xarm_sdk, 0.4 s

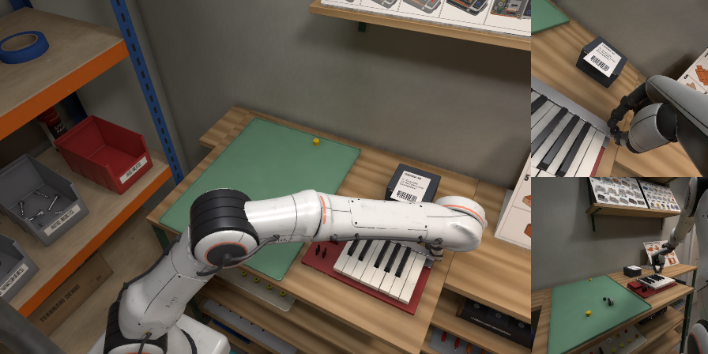R 565 -487 946, -2 -1 -100, 100 -7 -2, 0, tips 8 55 176, 36 75 178, 9 63 99, -14 58 88, -30 57 80. Base. Camera -86 -450 1801, 58 38 -71, 47 -88 -9
arm.set_servo_cartesian([564.6, -487.2, 945.8, -179.1, 0.6, 86.0])
arm.set_gripper_position(0)
arm.move_thumb(8.5, 55.2, 176.2)
arm.move_index(36.0, 74.7, 177.7)
arm.move_middle(9.3, 62.7, 99.0)
arm.move_ring(-13.8, 58.0, 88.3)
arm.move_little(-30.2, 56.8, 79.8)
base.move(0.0, 0.0, 0.0)

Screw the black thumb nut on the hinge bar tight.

arm.set_servo_cartesian([564.9, -487.0, 945.3, -179.1, 0.6, 86.0])
arm.move_thumb(20.8, 59.8, 174.4)
arm.move_index(29.1, 70.6, 175.3)
arm.move_middle(9.3, 62.6, 98.1)
arm.move_ring(-13.9, 58.1, 88.4)
arm.move_little(-30.0, 57.3, 79.4)
base.move(-0.1, -0.1, 0.0)
